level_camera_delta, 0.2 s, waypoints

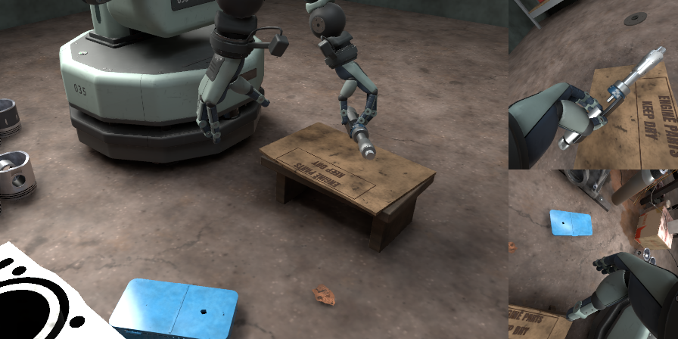R -24 345 712, 40 87 29, -82 48 -31, 81, tips 12 -11 103, 18 89 104, 3 89 106, -10 90 102. L 197 427 874, -22 93 -30, -97 -19 12, 12, tips 13 -25 104, 18 -47 105, 4 -52 104, -10 -51 102. Camera 624, 0 53 85, 100 0 0

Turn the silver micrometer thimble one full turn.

R462541440462450508500t500500501i500500500m500500500r500499500 L495522488509482502488t502468485i498520490m500511494r500503499
